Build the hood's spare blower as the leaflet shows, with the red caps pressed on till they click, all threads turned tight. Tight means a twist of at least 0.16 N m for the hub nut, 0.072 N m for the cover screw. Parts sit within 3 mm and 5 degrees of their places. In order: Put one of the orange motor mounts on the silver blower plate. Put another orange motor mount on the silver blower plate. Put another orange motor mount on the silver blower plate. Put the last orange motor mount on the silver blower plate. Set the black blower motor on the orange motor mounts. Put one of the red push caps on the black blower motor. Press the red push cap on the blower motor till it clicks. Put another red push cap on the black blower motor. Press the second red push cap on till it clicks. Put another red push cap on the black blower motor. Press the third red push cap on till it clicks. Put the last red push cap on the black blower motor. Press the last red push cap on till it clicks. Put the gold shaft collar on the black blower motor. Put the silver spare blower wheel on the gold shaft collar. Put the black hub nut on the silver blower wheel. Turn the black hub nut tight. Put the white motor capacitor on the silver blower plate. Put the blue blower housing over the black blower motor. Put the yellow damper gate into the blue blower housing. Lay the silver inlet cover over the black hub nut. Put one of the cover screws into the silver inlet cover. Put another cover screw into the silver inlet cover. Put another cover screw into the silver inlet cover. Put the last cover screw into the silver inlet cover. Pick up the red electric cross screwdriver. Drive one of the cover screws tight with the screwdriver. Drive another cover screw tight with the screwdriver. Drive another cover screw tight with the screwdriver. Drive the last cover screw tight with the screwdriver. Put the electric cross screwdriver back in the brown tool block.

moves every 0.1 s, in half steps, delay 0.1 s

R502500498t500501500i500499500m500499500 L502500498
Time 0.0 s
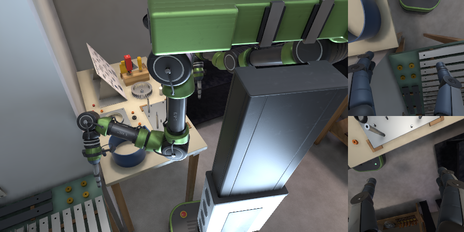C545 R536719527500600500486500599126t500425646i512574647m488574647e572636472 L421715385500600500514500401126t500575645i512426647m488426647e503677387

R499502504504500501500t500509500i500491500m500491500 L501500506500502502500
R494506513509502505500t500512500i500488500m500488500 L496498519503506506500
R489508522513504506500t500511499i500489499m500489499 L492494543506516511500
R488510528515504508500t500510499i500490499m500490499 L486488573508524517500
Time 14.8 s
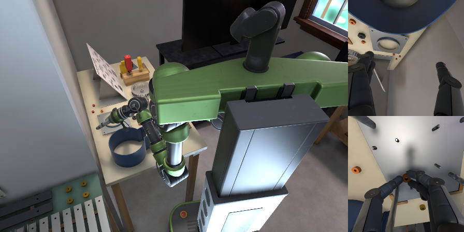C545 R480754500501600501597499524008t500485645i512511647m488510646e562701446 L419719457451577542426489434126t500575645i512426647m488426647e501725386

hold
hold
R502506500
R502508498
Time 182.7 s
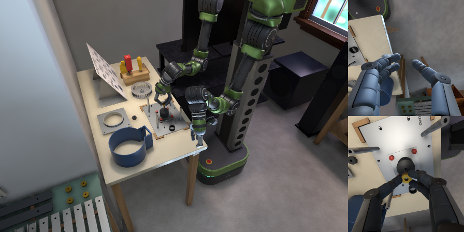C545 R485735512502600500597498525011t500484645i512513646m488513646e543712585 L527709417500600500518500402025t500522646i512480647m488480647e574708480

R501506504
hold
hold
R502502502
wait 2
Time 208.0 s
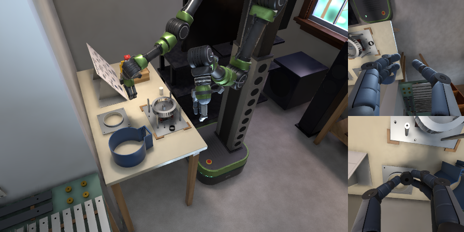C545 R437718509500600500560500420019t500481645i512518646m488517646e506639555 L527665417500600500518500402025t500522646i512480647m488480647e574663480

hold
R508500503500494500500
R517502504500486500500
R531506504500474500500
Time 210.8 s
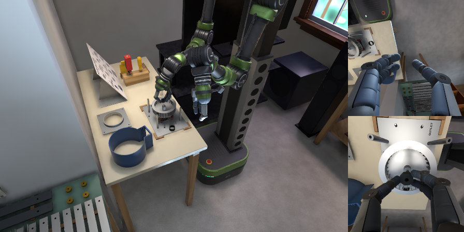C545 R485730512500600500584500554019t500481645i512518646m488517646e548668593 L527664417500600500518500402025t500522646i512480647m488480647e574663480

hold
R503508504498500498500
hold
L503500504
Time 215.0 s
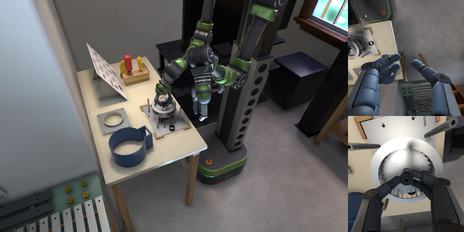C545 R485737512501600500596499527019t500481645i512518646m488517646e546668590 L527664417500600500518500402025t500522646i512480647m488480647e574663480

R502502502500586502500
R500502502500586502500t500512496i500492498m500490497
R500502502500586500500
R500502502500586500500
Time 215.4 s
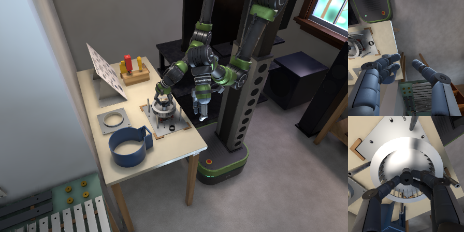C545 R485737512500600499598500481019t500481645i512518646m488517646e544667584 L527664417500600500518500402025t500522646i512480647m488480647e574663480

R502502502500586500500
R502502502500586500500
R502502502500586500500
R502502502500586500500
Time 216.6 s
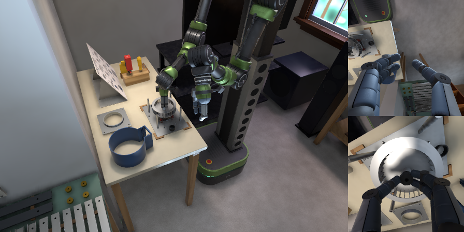C545 R486737513499600500510500400019t500481645i512518646m488517646e532658566 L527664417500600500518500402025t500522646i512480647m488480647e574663480

R500502502500502500500
hold
hold
hold
hold
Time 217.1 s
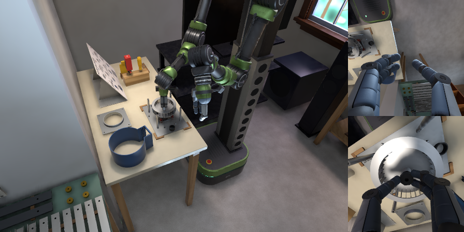C545 R485737513499600500507500400019t500481645i512518646m488517646e531658566 L527664417500600500518500402025t500522646i512480647m488480647e574663480

hold
Rt500506498i500496499m500495499
Rt500501500i500499500m500499500
Rt500498500i500501500m500501500
Rt500497500i500503500m500503500
Rt500497500i500504500m500504500
Rt500495500i500506500m500506500
R502500502
R502500502t500498500i500502500
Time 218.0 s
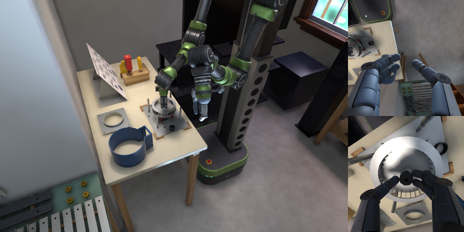C545 R485737513499600500507500400029t500476646i512523646m488522647e531658566 L527664417500600500518500402025t500522646i512480647m488480647e574663480

hold
hold
R500502502498494500500
R501502504496482501500
R501502504494464499500
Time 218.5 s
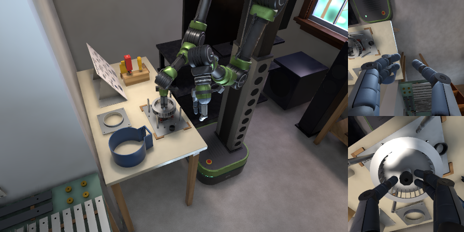C545 R486737512499600500507500400034t500474646i512525646m488525647e531658566 L527664417500600500518500402025t500522646i512480647m488480647e574663480

R501502504490444497500
R501502504487430496500
R499502504487422494500
R499502504487418494500
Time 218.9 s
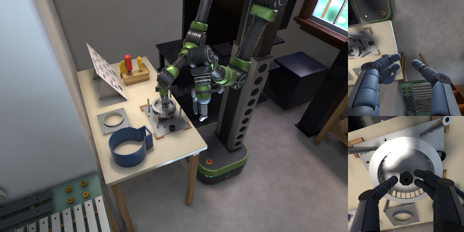C545 R485737512501600495531495405034t500474646i512525646m488525647e534661570 L527664417500600500518500402025t500522646i512480647m488480647e574663480

R497502504487418492500
R496502503489418491500
R496502503490418489500
R498504502490418489500
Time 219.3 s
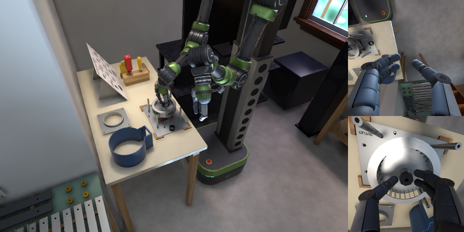C545 R485737512509599490568487428034t500474646i512525646m488525647e538664577 L527664417500600500518500402025t500522646i512480647m488480647e574663480

R498502500492418487500
R498504502494418487500
R498502500494418487500
R498502500496424488500
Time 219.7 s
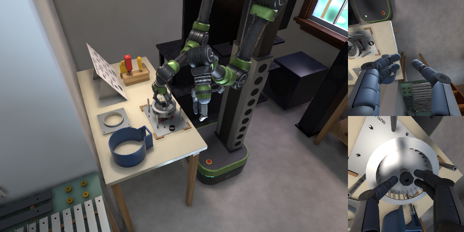C545 R485737512520598493591479465034t500474646i512525646m488525647e539665580 L527664417500600500518500402025t500522646i512480647m488480647e574663480

R498502500496436488500
R498502500499454492500
hold
hold
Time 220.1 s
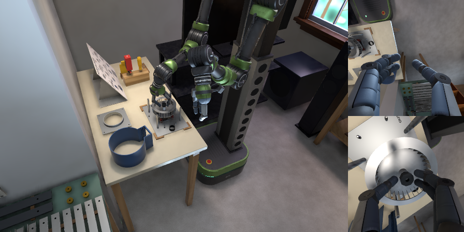C545 R485737512528596501596472501034t500474646i512525646m488525647e537665581 L527664417500600500518500402025t500522646i512480647m488480647e574663480

hold
hold
hold
Rt500506500i500496500m500495500
hold
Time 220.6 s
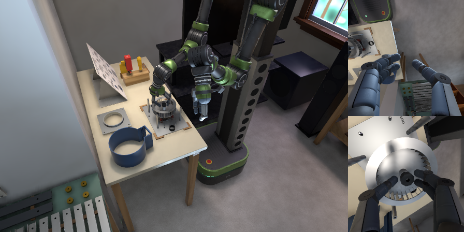C545 R485737512528596502596472506033t500474646i512525646m488525647e537665580 L527664417500600500518500402025t500522646i512480647m488480647e574663480

Rt500506500i500496500m500494500
Rt500506500i500496500m500494500
Rt500501499i500495500m500499499
Rt500505498i500497499m500496498
Rt500510496i500494498m500492497
Rt500514495i500491497m500489497
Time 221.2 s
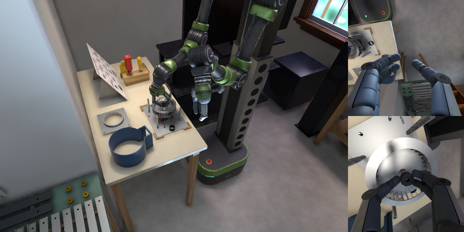C545 R485738512528596502596472505022t500481645i512520646m488519646e537665580 L527664417500600500518500402025t500522646i512480647m488480647e574663480

R500500502500506500500
R502500502500518500500i500491497
R503500504500544500500
R503500506500574500500
R503500508500604500500
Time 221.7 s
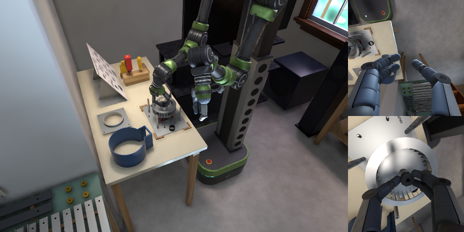C545 R485738512528596500596472498021t500481645i512520646m488519647e537665580 L527664417500600500518500402025t500522646i512480647m488480647e574663480

R505500507500626500500
R505500507500638500500
R507500507500644500500
R507500505500646500500
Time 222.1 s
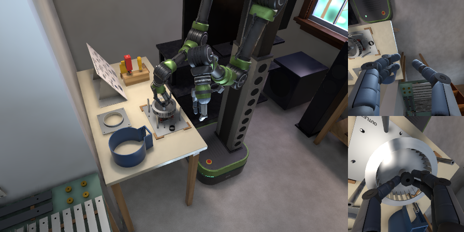C545 R485738513523596483577471444021t500481645i512519646m488518647e537665580 L527664417500600500518500402025t500522646i512480647m488480647e574663480

R508500503502646500500
R508500503502646500500
R508500501502646500500
R508500499500646500500
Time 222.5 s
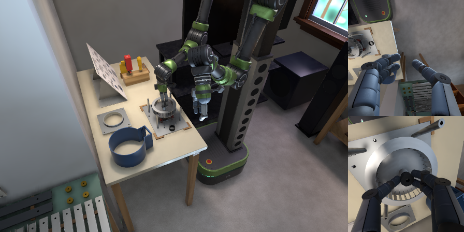C545 R485738513504596472515471405021t500481645i512519646m488518647e537665580 L527664417500600500518500402025t500522646i512480647m488480647e574663480

R508500497500646500500
R508500497500646498500
R505500495500646498500
R505500495500648498500
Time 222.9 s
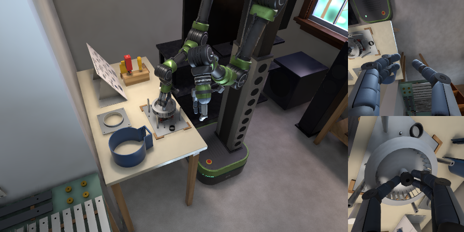C545 R486738513482596477444471423021t500481645i512519646m488518647e537665580 L527664417500600500518500402025t500522646i512480647m488480647e574663480

R503500494500648498500
R503500494498648500500
R501500494498646500500
R499500494498646500500
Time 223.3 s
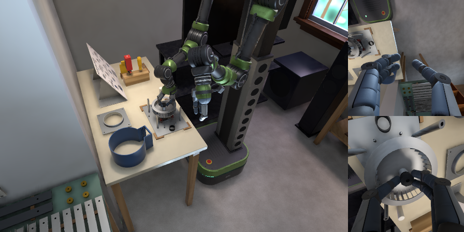C545 R486738512471596497405471485021t500481645i512519646m488518647e537664580 L527664417500600500518500402025t500522646i512480647m488480647e574663480

R497500494498646500500
R495500495498648500500
R495500495498648500500
R494500497496648501500
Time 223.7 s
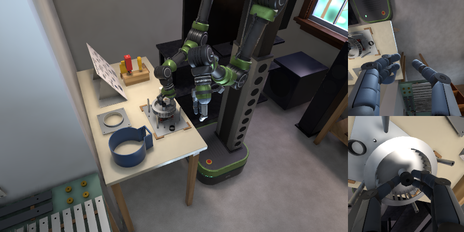C545 R486738512477596518423470556021t500481645i512519646m488518647e537664580 L527664416500600500518500402025t500522646i512480647m488480647e574663480

R494500497496648503500
R494500499498644502500
R494500499498636502500
R496500501498616502500
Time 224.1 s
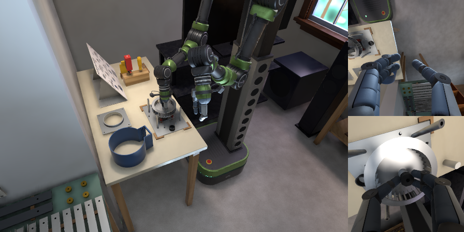C545 R486738512496596529487471595021t500481645i512519646m488518647e537664580 L527664417500600500518500402025t500522646i512480647m488480647e574663480

R496498501498588502500
R498498500498558502500
hold
R500500500500514500500
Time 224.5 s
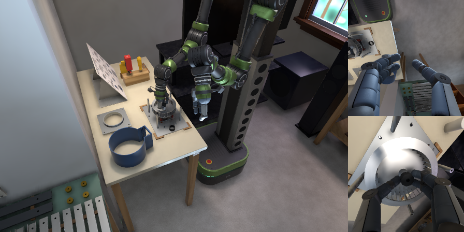C545 R485738512511596526538471588021t500481645i512519646m488519647e537665580 L527664417500600500518500402025t500522646i512480647m488480647e574663480

hold
hold
hold
Rt500509497i500493498m500492497
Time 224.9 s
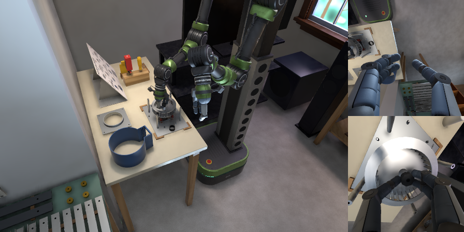C545 R485738511513596526543471585021t500481645i512520646m488519647e537665580 L527664417500600500518500402025t500522646i512480647m488480647e574663480

Rt500503499i500498499m500497499
Rt500499500i500501500m500501500
Rt500498500i500502500m500502500
R502500502t500497500i500503500m500503500
Rt500496500i500504500m500503500
Rt500495500i500504500m500504500
hold
Ri500500499m500501499
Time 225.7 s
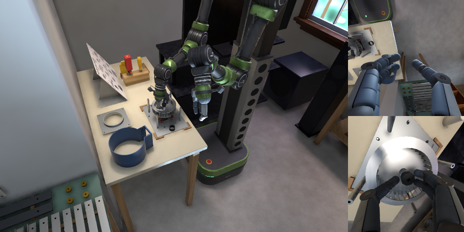C545 R485738511513596526543471585031t500477645i512525647m488524647e537664580 L527664417500600500518500402025t500522646i512480647m488480647e574663480

Ri500499500
R500502502500498500500
R502500502500486500500
R502500502500470500500
R504500501500438500500
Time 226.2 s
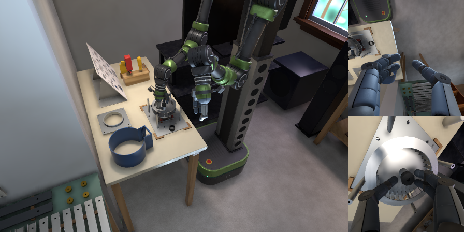C545 R485738511513596526542471586034t500475645i512525647m488525646e537664580 L527664417500600500518500402025t500522646i512480647m488480647e574663480

R506502503500406500500
R508502503498378500500
R508502503498360498500
R508500503498352498500
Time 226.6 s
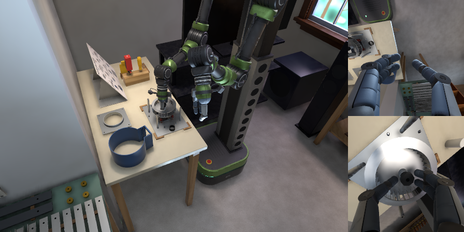C545 R486738512501596530503470595034t500474645i512525647m488525646e537665580 L527664417500600500518500402025t500522646i512480647m488480647e574663480

R506500503498348498500
R504500503498348498500
R505502505498348498500
R505502505500348498500
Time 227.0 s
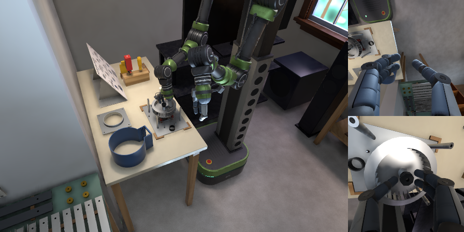C545 R486737512480596521433471568034t500474645i512525647m488525646e537665581 L527664417500600500518500402025t500522646i512480647m488480647e574663480

R503502508500348498500
R503502508500348498500
R501502508500348498500
R501502508500348498500
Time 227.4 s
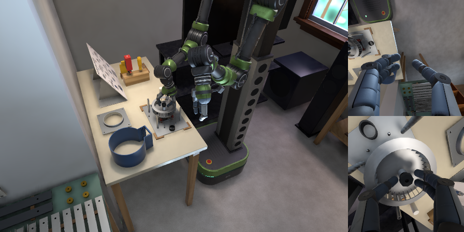C545 R486738512471596499404471497034t500474645i512525647m488525646e537665580 L527664417500600500518500402025t500522646i512480647m488480647e574663480

R499500508502348500500
R499500506502348500500
R497500506502346500500
R497502504502346498500
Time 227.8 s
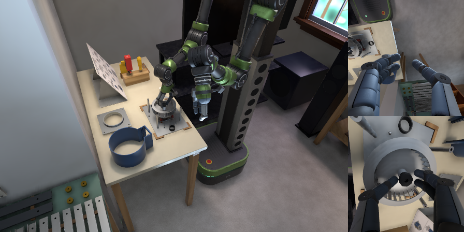C545 R486738513481596478437471428034t500474645i512525647m488525646e537664580 L527664417500600500518500402025t500522646i512480647m488480647e574663480

R497502504502346500500
R496502503500348500500
R494500503500348500500
R494500501500348500500
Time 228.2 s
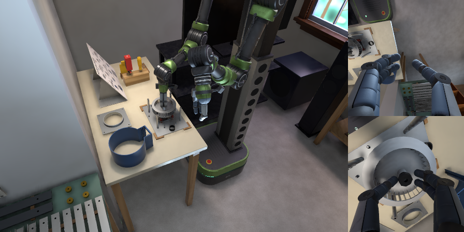C545 R485738512503596471511471405034t500474645i512525647m488525646e537664580 L527664417500600500518500402025t500522646i512480647m488480647e574663480

R496502501502346500500
R496502499500346502500
R498502498500348502500
R498500498500354502500
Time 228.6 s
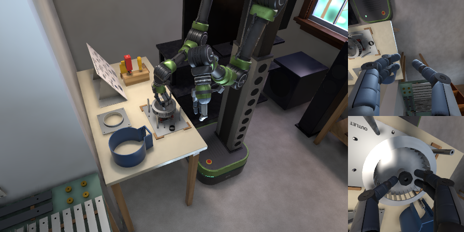C545 R485738512524596483577471444034t500474645i512525647m488525646e537664580 L527664417500600500518500402025t500522646i512480647m488480647e574663480

R500500498500366502500
R500500498498392502500
R500502500498422502500
R500502502498454500500
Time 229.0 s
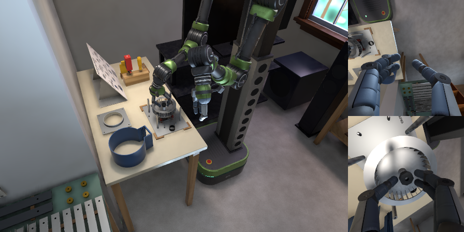C545 R485738512528596504595471511034t500474645i512525647m488525646e537664580 L527664417500600500518500402025t500522646i512480647m488480647e574663480

hold
hold
hold
hold
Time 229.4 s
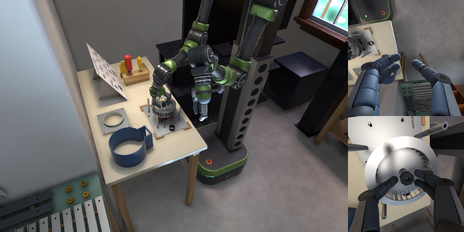C545 R485738512527596509591472530034t500474645i512525647m488525646e537665580 L527664417500600500518500402025t500522646i512480647m488480647e574663480

hold
R500502502500498500500
R501502504
R501500504500496500500
R503500506500494500500
hold
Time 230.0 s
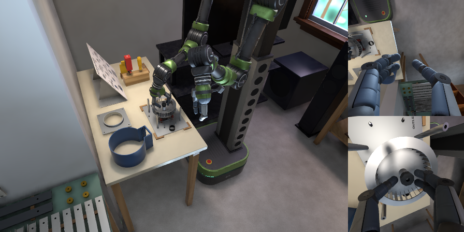C545 R485738512527596509591471531034t500474645i512525647m488525646e537665580 L527664417500600500518500402025t500522646i512480647m488480647e574663480

hold
hold
hold
Rt500505500i500495500m500496500
hold
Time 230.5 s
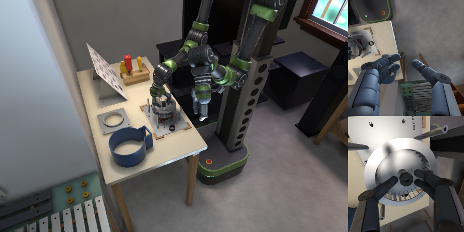C545 R485738512527596510590471533034t500474645i512525647m488525646e537665581 L527664417500600500518500402025t500522646i512480647m488480647e574663480

Rt500505500i500495500m500496500
Rt500499500i500495500m500496500
Rt500499500i500495500m500496500
Ri500495500m500496500
